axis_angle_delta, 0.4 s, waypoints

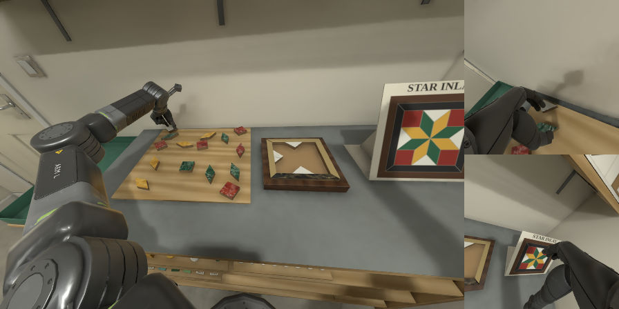R 600 -116 1228, 0 0 -100, 100 0 0, 96, tips 15 -12 123, 21 106 124, 4 106 125, -13 107 122, -28 104 102. L 490 724 909, 17 -3 -98, -14 -99 1, 48, tips 15 -15 124, 23 -78 125, 7 -79 125, -10 -40 66, -21 -39 60. Base. Head 36 35. Camera 136 55 1289, 58 48 -66, 58 -81 -8

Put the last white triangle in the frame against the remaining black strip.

right position: 0.0 0.0 0.0
left position: -0.7 5.4 -1.4; rotation: 0.03 -0.46 0.89 3.7; gripper: 4.8; thumb: 0.0 0.0 0.0; little: 0.0 0.0 0.0
base: 0.0 0.0 0.0
